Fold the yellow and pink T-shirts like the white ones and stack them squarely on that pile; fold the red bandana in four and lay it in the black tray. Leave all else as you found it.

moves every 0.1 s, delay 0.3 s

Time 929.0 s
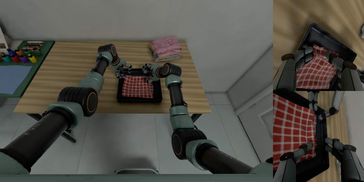C554 R511650387454568557499435576034t500474646i512525647m488525647e543619274 L480657393531592524582461541031t500525645i512477647m488476647e451591301 E500554

R504490498498500500500t500502500i500499500 L497486496499500500500
R504490498498500500500t500501500m500499500 L496485497
R504491498498500500500t500501500i500499500 L496485497500501500500
R504492499498500500500m500499500 L496487497501501500500
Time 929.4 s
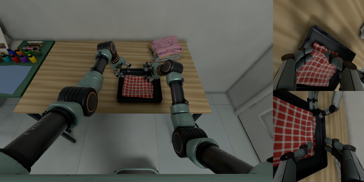C554 R512647387453569555499437578033t500475646i512524647m488524647e544618276 L478653393530593522583463542031t500525645i512477647m488476647e451592300 E500554

R503492499498500500500t500502500i500499500 L496489496501501500500
R504493498498500500500t500501500i500499500m500499500 L495490496502502500500
R504494498498500500500t500501500 L495490497503503499500
R504494498498500500500i500499500m500499500 L495490496503504499500
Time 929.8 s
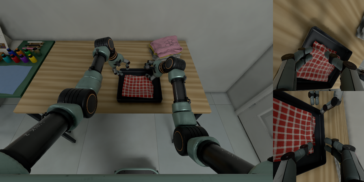C554 R513644387454571553499440580030t500476646i512523647m488523647e545617277 L477648392530593522583463542031t500525645i512477647m488476647e450593300 E500554

R504494498498500500500t500501500 L494490496503505499500
R505494498497500500500i500499500m500499500 L493490496504507499500
R505494498497500500500t500501500 L493491496505508499500
R505495498497500500500i500499500m500498500 L493491495506509499500
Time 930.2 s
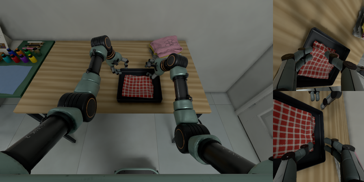C554 R515641387453572551499442582028t500477646i512522647m488522647e546616279 L475644391532592524584461537031t500525645i512477647m488476647e449597298 E500554

R504496498497500500500t500501500m500499500 L493491495506510499500
R505495498497500500500i500498500m500499500 L492492495507511499500
R505495498497500500500t500501500i500499500 L492491496508511499500
R505496498497500500500i500499500m500499500 L492492495508512500500
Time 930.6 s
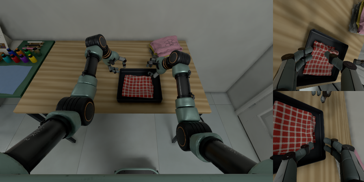C554 R517640386454574548499445584026t500478646i512522647m488521647e548615281 L472641390536589527587457525031t500525645i512477647m488476647e447600295 E500554

R505497498497500500500t500501500i500499500 L491492495509513500500
R505497498497500500500m500499500 L491493494510513500500
R505497498497501499500m500499500 L491493494510513500500
R504498498 L494495496507509500500
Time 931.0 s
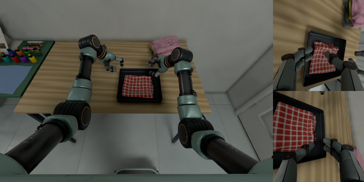C554 R519638386454577544499449586024t500479646i512520647m488520647e549614283 L469637389541586530589455506031t500525645i512477647m488476647e443604293 E500554

R502499499499500500500
hold
hold
R496506502497502498500t500503500i500497500m500497500
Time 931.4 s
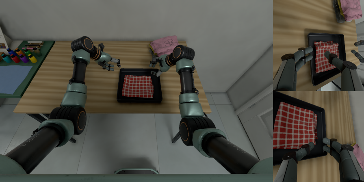C554 R521638385455579542499453588023t500480646i512519647m488519647e550613284 L466635387547582533589456485031t500525645i512477647m488476647e439607290 E500554

R492513506495504495500t500505498i500496499m500497499
R489516508494504494500t500503500i500497500m500497500
R490516508494504494500t500505499i500496499m500497499
R492515506495503495500t500512496i500491497m500491497
